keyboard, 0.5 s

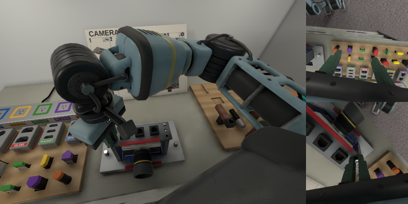R -110 320 163, -1 100 -1, -39 -1 -92, 8. L -350 196 11, 0 100 0, -100 0 -3, 70. Base. Head -27 47. Camera 466, 0 73 69, 100 0 0

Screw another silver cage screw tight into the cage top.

R> e63 l1 x8
